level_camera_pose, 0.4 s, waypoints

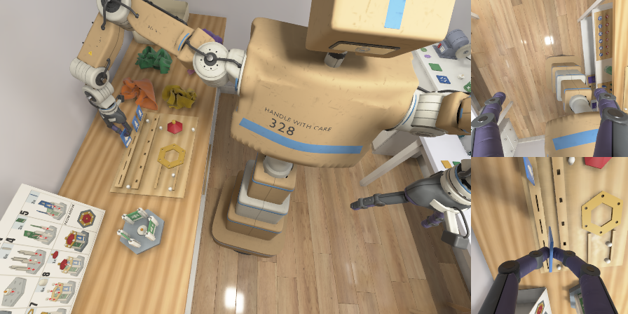R -392 782 539, -1 100 0, 97 1 -23, 0, tips 0 -6 145, 0 9 146. L 367 439 131, 0 100 0, -97 0 23, 126, tips 0 75 146, 0 -74 147. Base. Camera 972, 7 86 50, 100 -8 0
R402696385499600500597501477000t500500500i500500500 L592610283500600500403500523126t500500500i500500500 B500500500

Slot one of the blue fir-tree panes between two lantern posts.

R413692351500600500586500449000t500516492i500477488
